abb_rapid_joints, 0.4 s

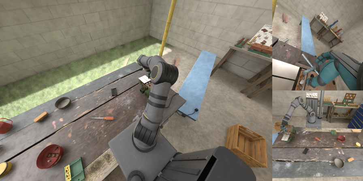R joints 66 35 38 91 -63 71 112, 373 -370 1006, 0 0 -100, -46 -89 0, 53, tips 13 7 105, 20 72 105, 5 72 105. Torso joints 594. Base. Head -38 52. Camera -1 111 1560, 49 -39 -78, -62 -78 0
MoveAbsJ [66.3,35.4,38.2,91.1,-63.2,71.4,111.9], vmax, fine, tool0;
g_MoveTo 52.7;
Set_thumb [12.5,6.6,104.6];
Set_index [20.3,72.2,105.5];
Set_middle [5.4,71.5,105.3];
Set_torso [594.0];
Set_base [0.0,0.0,0.0];
Set_head [-38.3,51.5];

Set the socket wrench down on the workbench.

MoveAbsJ [77.8,28.9,44.3,102.8,-68.7,51.1,93.4], vmax, fine, tool0;
g_MoveTo 53.0;
Set_thumb [12.6,6.2,104.5];
Set_index [20.3,72.5,105.5];
Set_middle [5.4,71.1,105.3];
Set_base [0.2,0.0,0.0];
Set_head [-38.2,51.5];
